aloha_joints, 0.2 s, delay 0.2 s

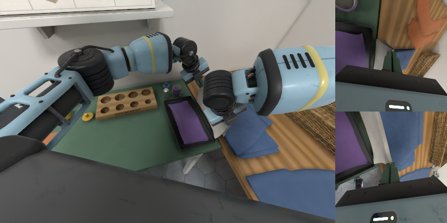R joints 135 21 -113 115 86 -97 62, 457 -158 137, 24 -47 -85, 39 -75 53, 2. L joints 116 8 -93 60 -81 57 -104, 658 -52 137, 23 -47 -85, 39 -76 52, 2. Torso joints 415. Base. Head 12 52. Camera 183 15 494, 60 13 -79, 21 -98 0
[2.024, 0.137, -1.622, 1.039, -1.414, 0.989, -1.807, 0.02, 2.358, 0.368, -1.975, 2.001, 1.499, -1.690, 1.091, 0.02, 0.415, 0.000, 0.000, 0.000, 0.210, 0.909]

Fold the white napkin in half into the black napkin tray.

[2.003, 0.143, -1.624, 1.029, -1.420, 0.973, -1.826, 0.01, 2.331, 0.346, -1.983, 1.979, 1.476, -1.681, 1.099, 0.00, 0.415, 0.000, 0.000, 0.000, 0.208, 0.909]
